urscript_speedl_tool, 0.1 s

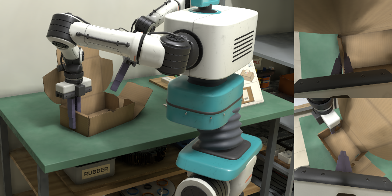R -99 567 1634, -41 91 -5, -8 1 100, 0. L -237 681 1535, 0 100 0, 66 0 75, 8. Base. Camera 707, 1 35 94, 100 -4 0

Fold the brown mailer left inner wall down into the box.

speedl(in_tool([0.091, -0.219, 0.071, -0.04, 0.78, -0.11]), a=5) # right
rq_move(255) # right
speedl(in_tool([0.000, 0.000, 0.000, 0.00, 0.00, 0.00]), a=5) # left
rq_move(255) # left
set_base([0.000, 0.000, 0.00])
